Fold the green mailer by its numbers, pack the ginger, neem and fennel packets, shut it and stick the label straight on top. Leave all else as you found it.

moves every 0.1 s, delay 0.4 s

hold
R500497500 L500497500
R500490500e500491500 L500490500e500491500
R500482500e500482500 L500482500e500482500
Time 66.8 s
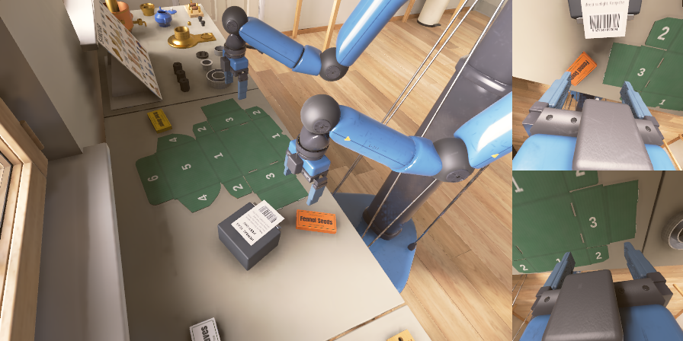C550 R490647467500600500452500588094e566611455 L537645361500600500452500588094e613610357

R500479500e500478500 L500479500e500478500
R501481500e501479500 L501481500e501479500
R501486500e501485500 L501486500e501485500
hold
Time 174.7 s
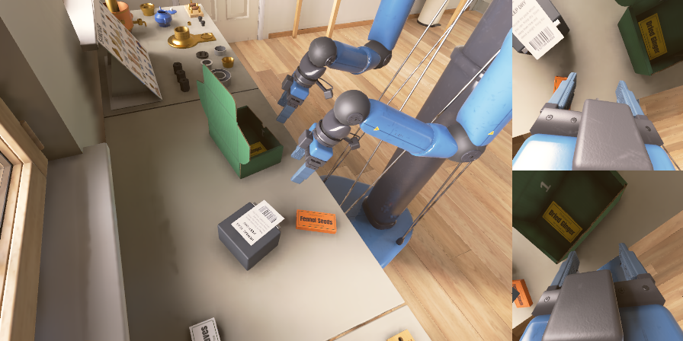C550 R530647439463593505512500599076e609617485 L535647379463593504511500599075e634616378

B497539441
B497534448
B497530454
B497525462
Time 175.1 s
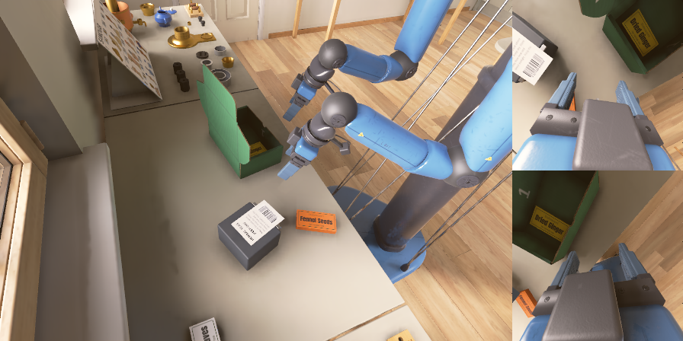C550 R537647442465593513534500594076e626617468 L529647382465593513533500594075e625616359

B498520470
B499514479
B499508488
hold
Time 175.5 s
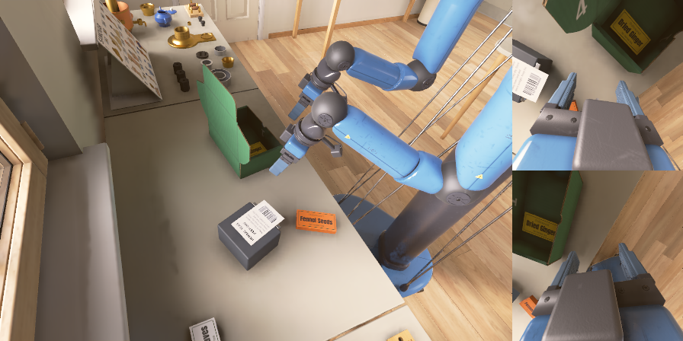C550 R543647443467593518548500588076e635617454 L525647385467593518547500588075e616616346

hold
R504500514 L491501479501485499500
R507500527 L480504455502469498500
R508500531 L477505446502464497500
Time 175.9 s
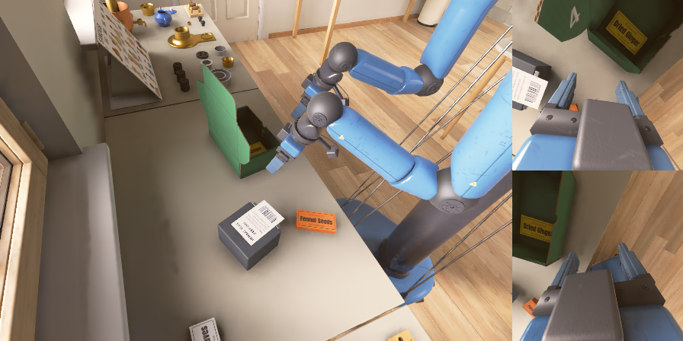C550 R545647443468593520553500585076e638617448 L524647386468593520552500585075e612616341

R507500528 L477505446502464497500
R504500517 L477504446502464498500
L478504446501463498500
L479504447501463497500
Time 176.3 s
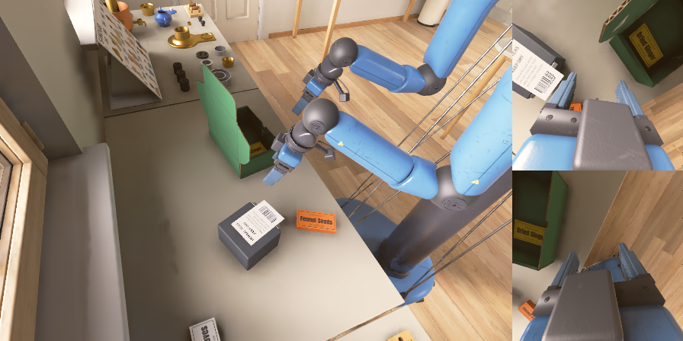C550 R547647451468593520553500585076e641617448 L519649374465593512525497597075e612617342

R500499500 L479504447502464497500
L479504447502464498500
L479504447501463497500
L479504447501463497500
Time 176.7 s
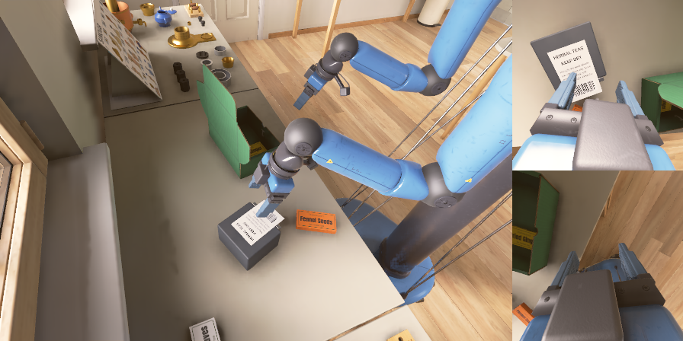C550 R548647457468593520553500585076e643617448 L509651350467594496471494595075e606617345

L480504448501464498500
L481504449502464498500
L480504449502464497500
L480504449502464497500
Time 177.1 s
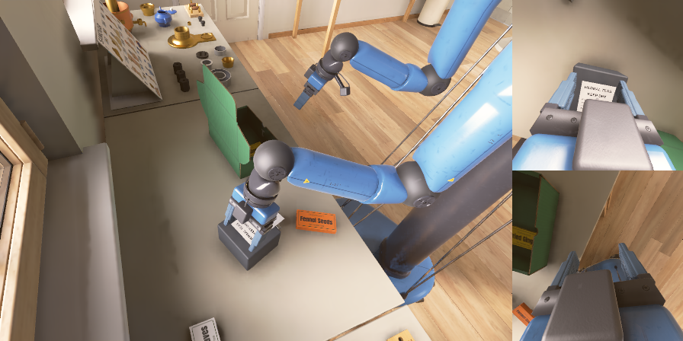C550 R548647457468593520553500585076e643617448 L499653327477596483425494565075e592616344

L480503450501464498500
L480503451501464498500
L482503455502467498500
L489502472501480499500
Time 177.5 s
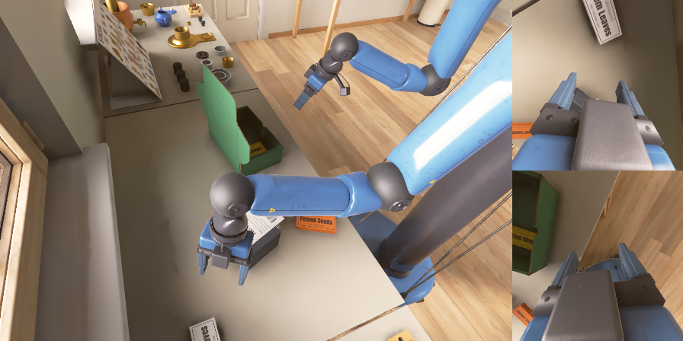C550 R548647457468593520553500585076e643617448 L490655305493597478401496516075e574611338

hold
hold
hold
L500499501500500500500
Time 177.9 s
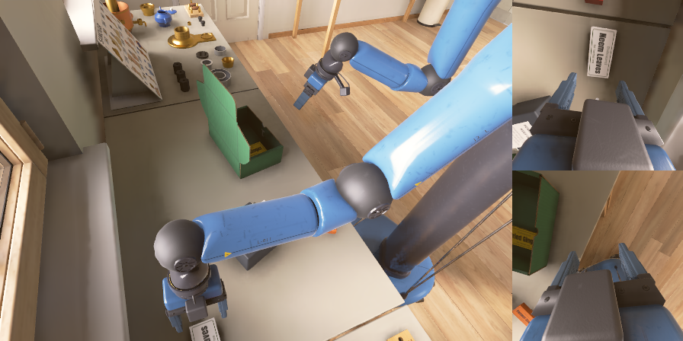C550 R548647457468593520553500585076e643617448 L482657284507598481406500466075e554599326

hold
hold
hold
hold
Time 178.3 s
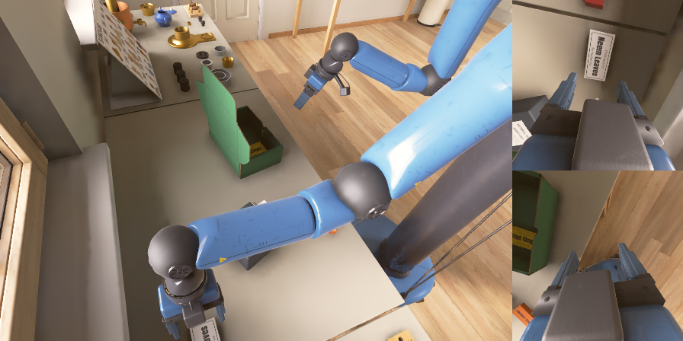C550 R549647457468593520553500585076e643617448 L482657284507598480407500464075e552597324

R500500500 L500499500
hold
hold
hold
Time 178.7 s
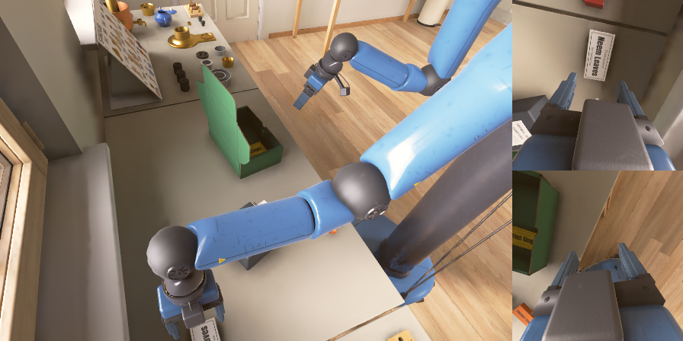C550 R548647456468593520553500585076e643617448 L482657284508598481407500464075e552597324

L504511492500501500493
L509522483
L511526481500501500500
R500500500 L509524483
L506521488
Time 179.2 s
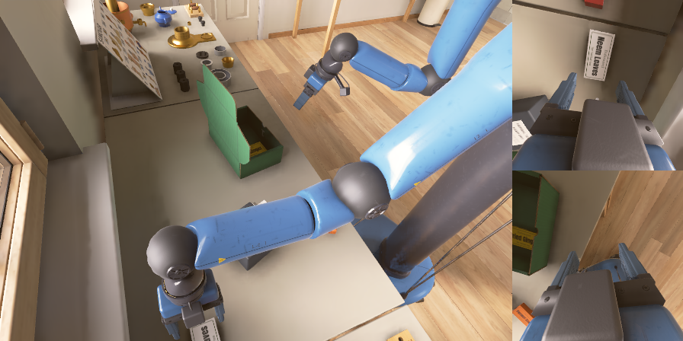C550 R548647456468593520553500585076e643617448 L482657284508598481407500464075e552596324

L502517494
L501516497
L501515498
L501509499
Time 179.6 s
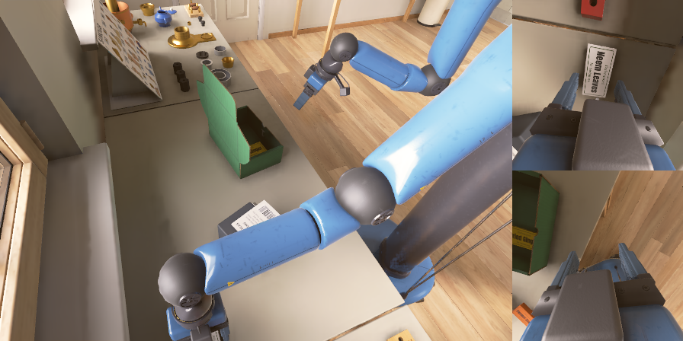C550 R548647456468593520553500585076e643617448 L486667276508598481406500465068e553596321

hold
hold
L500500500
hold
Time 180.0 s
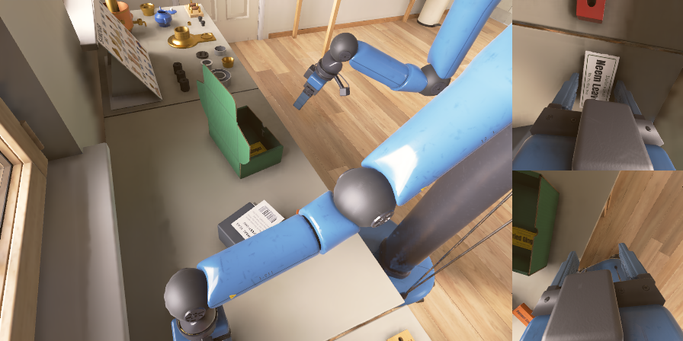C550 R548647457468593520553500585076e643617448 L486675274508598481406500465068e551594319

hold
L500499500500501500497
L500499500500501500496
hold
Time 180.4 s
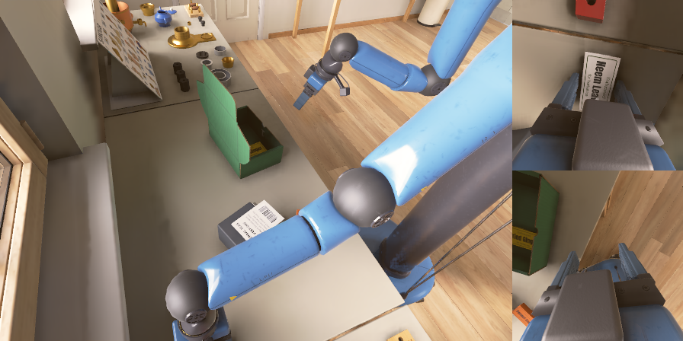C550 R548647457468593520553500585076e643617448 L487676274507598480406500465068e551594319

hold
L500500500500500500497
hold
L500500500500500500497
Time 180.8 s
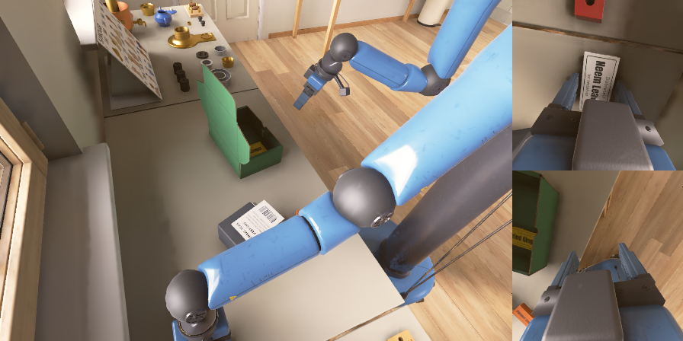C550 R548647457468593520553500585076e643617448 L486676274507598480406500466068e551594319

hold
L501499500500500500497
hold
L500500500500500500497
